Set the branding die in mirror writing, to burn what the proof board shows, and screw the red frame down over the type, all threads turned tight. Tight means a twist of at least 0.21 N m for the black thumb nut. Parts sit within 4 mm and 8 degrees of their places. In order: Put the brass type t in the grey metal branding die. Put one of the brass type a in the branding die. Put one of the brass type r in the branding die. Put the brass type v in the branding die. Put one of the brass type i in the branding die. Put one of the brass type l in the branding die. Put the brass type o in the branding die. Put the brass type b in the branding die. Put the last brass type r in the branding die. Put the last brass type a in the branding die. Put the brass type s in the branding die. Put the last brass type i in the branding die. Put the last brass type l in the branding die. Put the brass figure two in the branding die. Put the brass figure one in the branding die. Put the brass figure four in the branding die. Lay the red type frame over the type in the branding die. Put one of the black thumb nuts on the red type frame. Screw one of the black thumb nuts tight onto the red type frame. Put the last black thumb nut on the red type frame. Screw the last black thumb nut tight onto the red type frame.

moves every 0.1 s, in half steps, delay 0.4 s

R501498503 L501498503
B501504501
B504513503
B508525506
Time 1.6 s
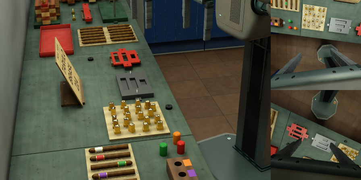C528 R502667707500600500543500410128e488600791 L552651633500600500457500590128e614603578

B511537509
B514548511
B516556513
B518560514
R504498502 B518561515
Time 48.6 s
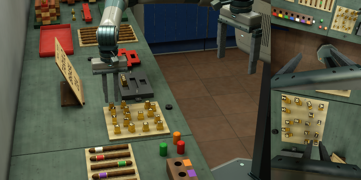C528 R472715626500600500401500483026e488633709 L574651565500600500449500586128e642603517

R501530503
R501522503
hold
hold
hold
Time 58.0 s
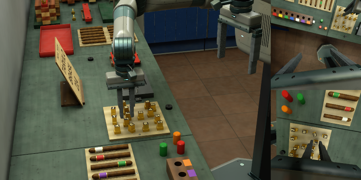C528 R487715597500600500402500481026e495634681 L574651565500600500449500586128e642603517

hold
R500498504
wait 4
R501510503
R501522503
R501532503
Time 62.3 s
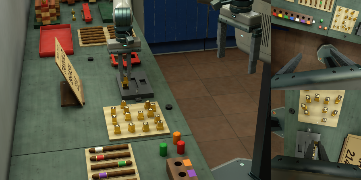C528 R484710661500600499401500483017e491629745 L574651565500600500449500586128e642603517

R501518503
hold
hold
hold
hold
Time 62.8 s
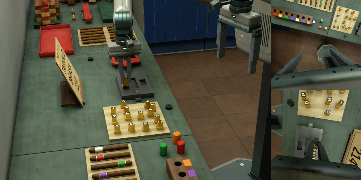C528 R484717666500600500401500483017e492632750 L574651565500600500449500586128e642603517

hold
hold
R504496497
hold
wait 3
R501502503
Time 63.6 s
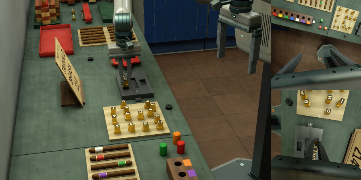C528 R484718667500600500401500484017e492633750 L574651565500600500449500586128e642603517

R501508507
R501510507
R500512504
R501510503
R502510501
R502510501
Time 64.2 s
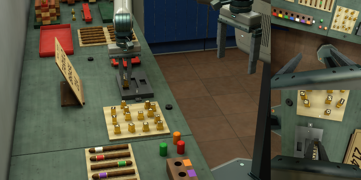C528 R484718666500600500401500484017e492633750 L574651565500600500449500586128e642603517

R502510501
R503510504
hold
R502504505
R501500503
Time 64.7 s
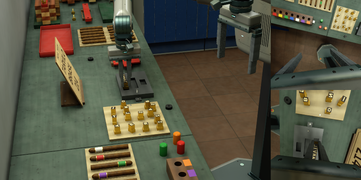C528 R484721667500600500401500484017e492635750 L574651565500600500449500586128e642603517

hold
hold
R501500503500498500510
R501500503500498500509
hold
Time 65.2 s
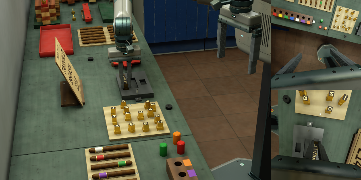C528 R484723667500600500401500484017e492636750 L574651565500600500449500586128e642603517

R502498501
R503488499
R503474499
R503458499
R502450501e502472501
R502450492
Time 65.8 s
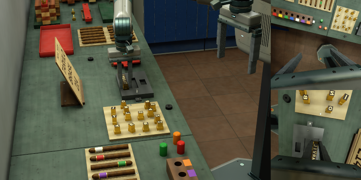C528 R484723668500600500401500483026e492636750 L574651565500600500449500586128e642603517

R501458473500502500500
R500468436
R496478389500504500500
R496484350500506500500
R494492327
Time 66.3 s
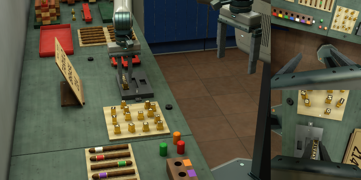C528 R484716667500600500401500483026e492632751 L574651565500600500449500586128e642603517

R497500340499506502500e487500337
R499510375
R500516419499504502500
R499520459
R499516484
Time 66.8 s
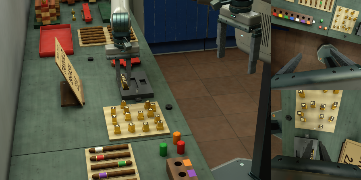C528 R483712647501600500401501486026e488630730 L574651565500600500449500586128e641603517

hold
hold
hold
hold
hold
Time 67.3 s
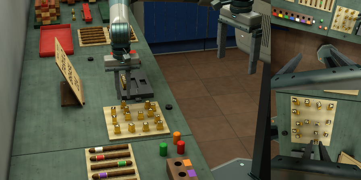C528 R483715629501600501401501488026e488631713 L574651565500600500449500586128e642603517

hold
hold
R501500503
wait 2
R501510503
R501522503500498500500
R503532504
R504534502
R502530501
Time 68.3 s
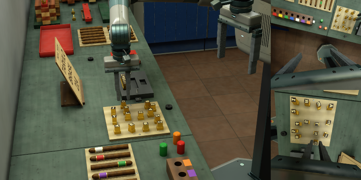C528 R483715629500600500401500488026e488632713 L574651565500600500449500586128e642603517

R502522501
hold
hold
hold
R501498503500500500474
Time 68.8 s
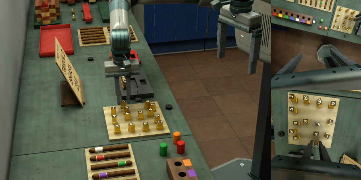C528 R483721629500600500401500487026e488635712 L574651565500600500449500586128e642603517

R501498503
hold
hold
hold
hold
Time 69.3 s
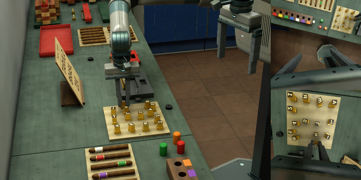C528 R483723629500600500401500487017e488636712 L574651565500600500449500586128e642603517

R502482501
R502464501
R502446501
R502438505
R502440517
R504448539
R506464578500498500500
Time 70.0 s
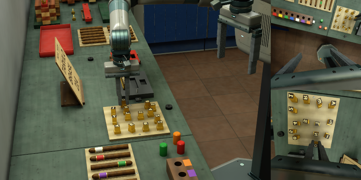C528 R483720629500600500401500487017e488635712 L574651565500600500449500586128e642603517

R511474617500496500500e505484609
R512488644500496500500e512490640
R514498652500494500500e518500641
R512510626e519508614
R512522592
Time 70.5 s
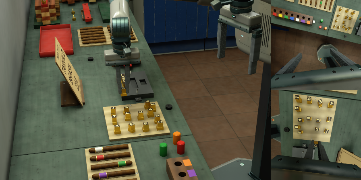C528 R483710636500600500401500487017e488630718 L574651564500600500449500586128e642603517

R508532554
R504538527
R502536510
R503530504
hold
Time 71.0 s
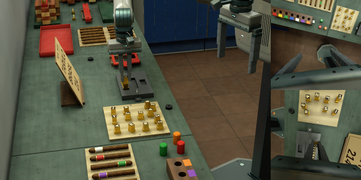C528 R485711661500600500401500484017e491629743 L574651565500600500449500586128e642603517

hold
hold
hold
hold
hold
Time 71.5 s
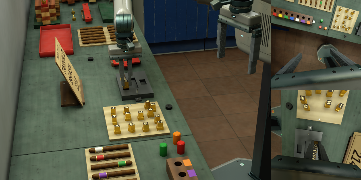C528 R485718663500600500401500484017e491633746 L574651565500600500449500586128e642603517

R501498498
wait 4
R502502505
R501506507
R501510507
R500510504
R501510503
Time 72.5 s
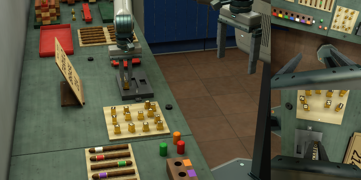C528 R485718662500600500401500484017e491633746 L574651565500600500449500586128e642603517

R504510502
R504510502
R502510501
R501510503
R501508503
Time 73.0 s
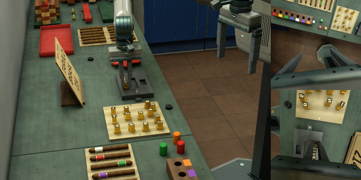C528 R485720663500600500401500484017e491634746 L574651565500600500449500586128e642603517

hold
hold
hold
R501498503500498500510
R501498503500498500509
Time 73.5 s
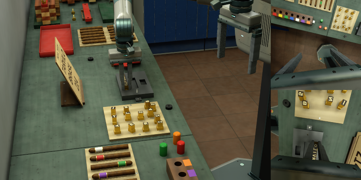C528 R485723663500600500401500484017e491635746 L574651565500600500449500586128e642603517

hold
hold
R502496501
R502482501
R502466501
R502454501
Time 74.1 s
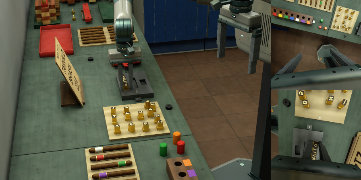C528 R485723664500600500401500483026e491635746 L574651565500600500449500586128e642603517

R504450497e501472498
R513454484
R527460462
R551472421500496500500
R573480380500494500500
R592488352500492500500e480490342
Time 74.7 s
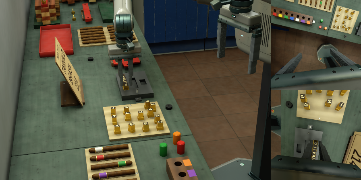C528 R485717664500600500401500483026e491633747 L574651565500600500449500586128e642603517

R596496345500492500500e487490332
R584506368
R562514404498496499500
R538518445
R519520476498498499500
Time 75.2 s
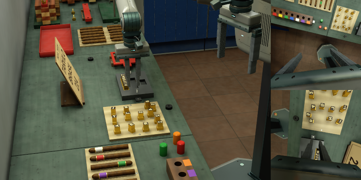C528 R494712648500600500402500481026e489629731 L574651565500600500449500586128e642603517

hold
hold
hold
hold
hold
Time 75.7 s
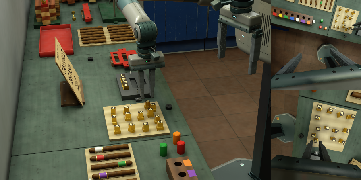C528 R506714629500600500403500478026e488630711 L574651564500600500449500586128e642603517

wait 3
R500500504
hold
hold
R501498503
hold
hold
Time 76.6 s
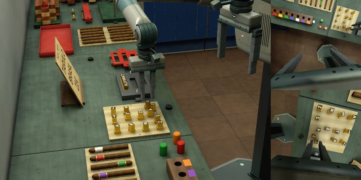C528 R506715629500600500403500477026e488630710 L574651565500600500449500586128e642603517

R502510501
R502522501
R502534501
R501534503
R501530503
R501520503
R501512503
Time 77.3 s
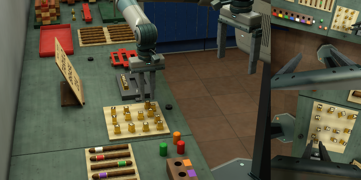C528 R506717629500600500403500477026e488631711 L574651565500600500449500586128e642603517

hold
hold
R502500501500500500474
hold
hold
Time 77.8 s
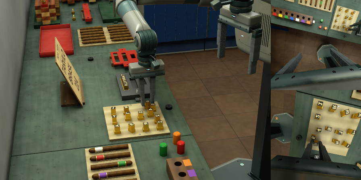C528 R506722629500600500403500477026e488635710 L574651565500600500449500586128e642603517

hold
hold
hold
R501482503
R501464503
R501446503
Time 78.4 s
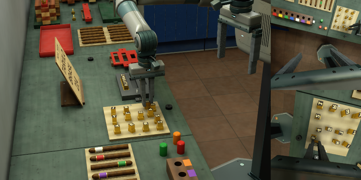C528 R506723629500600500403500477017e488635710 L574651565500600500449500586128e642603517

R502438505
R499442515
R494454533
R485466567500502500500e500478568
R476476601e502486603
R467484639500504500500e508492642
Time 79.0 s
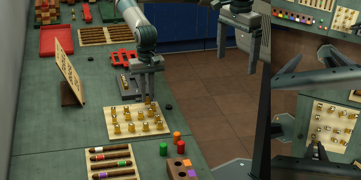C528 R506716629500600500403500477017e488632711 L574651565500600500449500586128e642603517

R461488667500506500500e519500669
R456494685500506500500e533508685
R456498690500506500500e547512688
R459502675502506501500e553516669
R466506654503506499500e555516644
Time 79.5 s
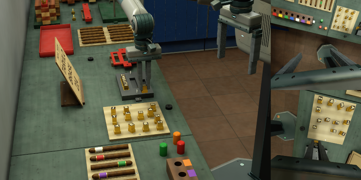C528 R503710642500600500402500478017e488628725 L574651564500600500449500586128e642603517

R474514617
R482520581
R492530545
R498536521
R500534509
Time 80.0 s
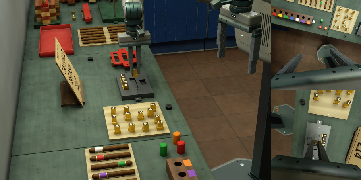C528 R494710677500600499402500482017e496629761 L574651565500600500449500586128e642603517

R501528503
R502518501
hold
hold
hold
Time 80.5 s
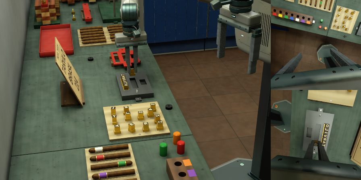C528 R491716687501600500401501483017e501633770 L574651565500600500449500586128e642603517

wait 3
R503496499
hold
hold
R502502501
R501508503499502502500
R501510503
R501510503
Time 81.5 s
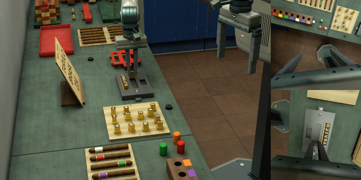C528 R491718687500600500401501483017e500634770 L574651565500600500449500586128e642603517

R502510501500500500500
R504510502
R504510502
R503510504
R501508503
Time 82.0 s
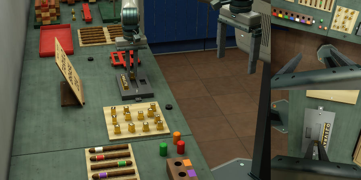C528 R491720687500600500401500484017e500635770 L574651565500600500449500586128e642603517

R500506504
hold
hold
hold
hold
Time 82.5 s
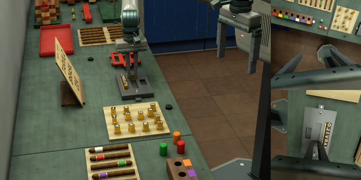C528 R491722688500600500401500484017e500636770 L574651565500600500449500586128e642603517

R502500501500500500510
R502500501500500500509
hold
hold
R503490499
R503474499
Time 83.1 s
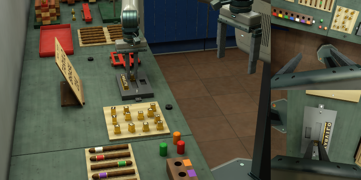C528 R491723688500600500401500484027e501636771 L574651565500600500449500586128e642603517

R503458499
R502450501e503476504
R503450495
R505458482
R508466455
R512474422
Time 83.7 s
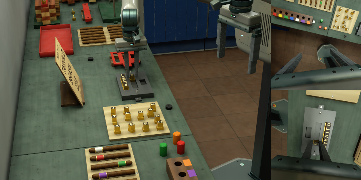C528 R491720688500600500401500484026e501635771 L574651565500600500449500586128e642603517

R515480386
R520484355e444480353
R522486331e446480324
R526488319e454484313
R527492313e466490308
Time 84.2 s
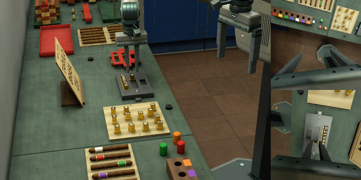C528 R492712683500600500401500484026e499631766 L574651565500600500449500586128e642603517

R527494313e480496308
R527496313e493500308
R527498313e505506310
R527500313e518512313
R526504315497498501500e530514315
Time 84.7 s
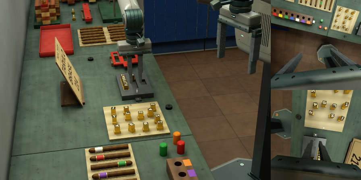C528 R495710651500600501401501484026e489628734 L574651565500600500449500586128e641603517

R525506325
R521508341
R517512371
R511516406
R507520445
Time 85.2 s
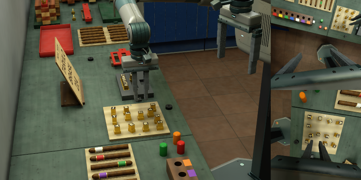C528 R501710614501600501401501484026e490628697 L574651565500600500449500586128e642602517

R502522474
R500518491
hold
hold
hold
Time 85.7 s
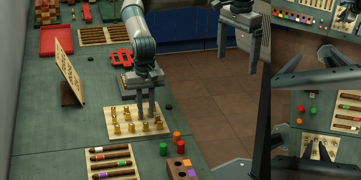C528 R504713589501600501401501483026e498632673 L574651564500600500449500586128e642602517

hold
hold
hold
hold
R500498504
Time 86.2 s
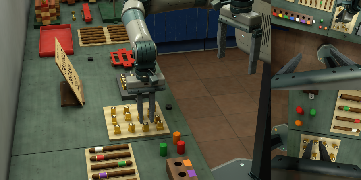C528 R504715588500600500401500483026e499634672 L574651564500600500449500586128e642602517

R499498506
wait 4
R501510503
R501522503
R502532505
R503534504
R501528503
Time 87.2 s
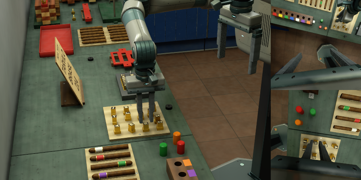C528 R504715588500600500401500483026e499634672 L574651564500600500449500586128e642602517

R501520503
hold
hold
hold
R501500503500500500474
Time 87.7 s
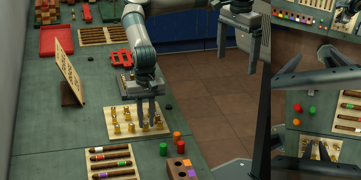C528 R504721588500600500401500483026e499637672 L574651564500600500449500586128e642603517

hold
hold
hold
hold
hold
